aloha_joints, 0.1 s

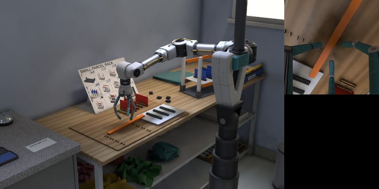R joints 89 -3 -103 78 90 -77 84, 557 181 67, -1 0 -100, 100 -4 -1, 58, tips 0 -35 200, 31 18 199, -31 18 200. Torso joints 372. Base. Camera -753 1614 945, 60 -72 -36, -77 -64 0
[1.560, -0.061, -1.794, 1.369, 1.579, -1.352, 1.473, 0.33, 0.000, -0.035, 0.200, 0.031, 0.018, 0.199, -0.031, 0.018, 0.200, 0.372, 0.000, 0.000, 0.000]

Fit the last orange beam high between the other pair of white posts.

[1.529, -0.076, -1.812, 1.344, 1.550, -1.328, 1.469, 0.33, 0.000, -0.035, 0.200, 0.031, 0.018, 0.199, -0.031, 0.018, 0.200, 0.372, 0.000, 0.000, 0.000]
